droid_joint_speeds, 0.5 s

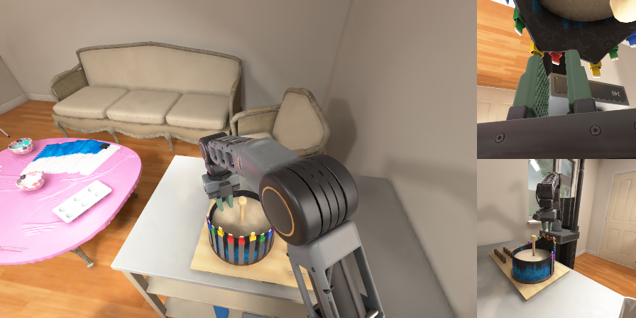R joints -38 33 86 1 75 4, 424 290 1030, -21 -14 -97, 55 -83 0, 20. Torso joints 538. Base. Camera 23 180 1574, 74 12 -66, 16 -99 0

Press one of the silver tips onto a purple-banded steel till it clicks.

[0.26, -0.56, 0.90, -0.18, -0.53, -0.80, 0.79, 0.000, 0.000, 0.000, 0.000]
